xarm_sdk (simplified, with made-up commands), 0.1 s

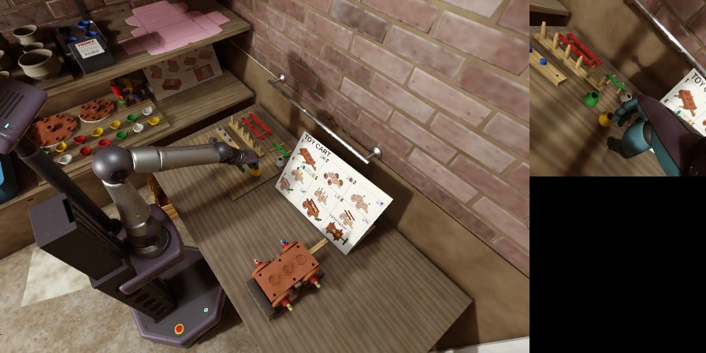R 531 35 917, 2 1 -100, 99 13 2, 26, tips 15 26 125, 24 67 125, 7 67 125, -10 40 66, -22 40 59. Base. Camera 169 -610 1865, 34 48 -81, 81 -58 -1
arm.set_servo_cartesian([530.9, 35.5, 917.5, 178.8, -0.2, 97.7])
arm.set_gripper_position(232)
arm.move_thumb(15.1, 26.0, 124.6)
arm.move_index(23.7, 67.3, 125.2)
arm.move_middle(6.7, 67.1, 125.0)
arm.move_ring(-10.1, 40.3, 65.6)
arm.move_little(-21.7, 39.5, 59.4)
base.move(0.0, 0.0, 0.0)

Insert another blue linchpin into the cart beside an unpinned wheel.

arm.set_servo_cartesian([545.0, 99.7, 908.7, 178.9, -0.1, 95.7])
arm.move_index(23.7, 67.4, 125.2)
arm.move_ring(-10.1, 40.3, 65.2)
arm.move_little(-21.3, 39.6, 58.6)
base.move(0.0, 0.1, 0.0)
